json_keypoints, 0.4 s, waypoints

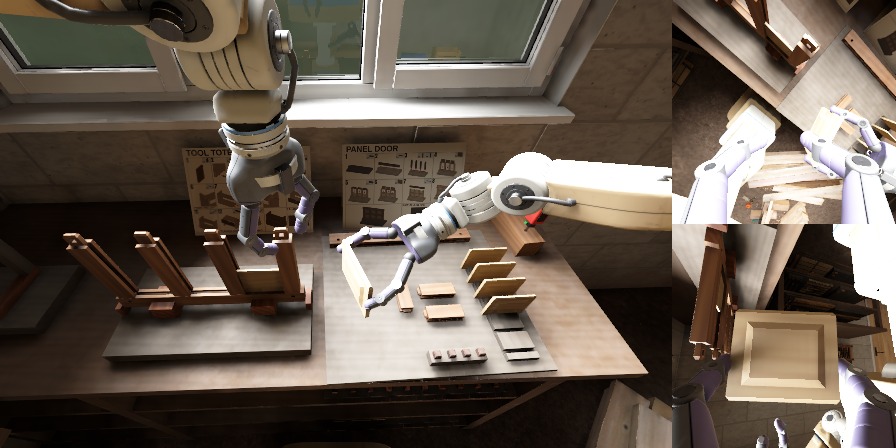R 380 -39 346, -31 83 -46, -94 -34 3, 107, tips 0 -62 146, 0 62 147. L 360 68 467, 4 -4 -100, 71 -70 6, 34, tips 0 26 146, 0 -25 146. Base. Head 0 46. Camera 97 -2 762, 69 0 -72, 0 -100 0
{"right": {"points": [417.4, -138.9, 401.8, 439.5, -17.8, 344.7, 320.2, -60.8, 348.2], "thumb": [0.0, -61.8, 146.4], "index": [0.0, 61.6, 147.1]}, "left": {"points": [354.3, 72.3, 586.4, 379.1, 48.8, 468.2, 340.4, 86.9, 465.0], "thumb": [0.0, 25.9, 146.3], "index": [0.0, -25.1, 146.4]}, "base": [0.0, 0.0, 0.000], "head": [-0.001, 0.800]}

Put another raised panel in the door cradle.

{"right": {"points": [442.3, -43.8, 436.5, 418.3, 73.4, 379.8, 330.8, 3.7, 383.1], "thumb": [0.0, -51.5, 148.3], "index": [0.0, 45.6, 149.1]}, "left": {"points": [366.5, 50.4, 583.8, 386.4, 30.8, 463.9, 351.1, 72.6, 463.7], "index": [0.0, -25.4, 146.5]}, "base": [0.2, -0.1, 0.000]}
